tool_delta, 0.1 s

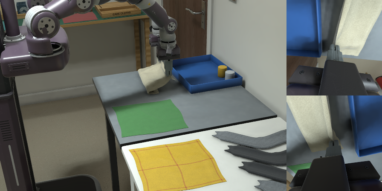R 81 690 1657, 0 100 4, 98 -1 18, 2. L 53 689 1831, 1 100 -3, -98 1 -18, 2. Base. Camera 766, -2 43 90, 100 5 0

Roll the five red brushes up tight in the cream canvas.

R500504510499501500498 L499496510502500500498
